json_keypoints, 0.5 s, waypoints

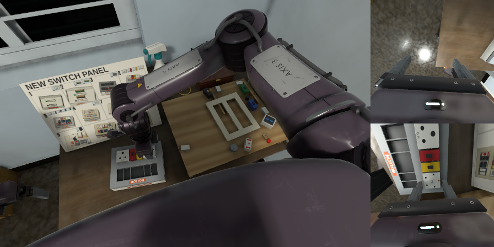R 389 26 82, 0 0 -100, 98 -18 0, 51. L 332 422 126, 0 0 -100, 0 -100 0, 110. Base. Head -20 60. Camera 118 -19 697, 47 -17 -87, -34 -94 0
{"right": {"points": [389.0, 26.7, 201.6, 353.7, 32.7, 81.7, 423.4, 20.1, 81.5]}, "left": {"points": [332.7, 422.1, 246.5, 332.5, 356.8, 126.6, 332.5, 486.8, 126.3]}, "base": [0.0, 0.0, 0.000], "head": [-0.348, 1.049]}

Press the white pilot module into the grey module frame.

{"right": {"points": [363.6, -71.0, 231.6, 327.0, -60.0, 111.6, 400.6, -82.0, 111.7]}, "left": {"points": [332.7, 421.5, 246.9, 332.3, 356.3, 127.0, 332.4, 486.3, 126.8]}, "base": [0.1, 0.1, 0.000], "head": [-0.337, 1.049]}
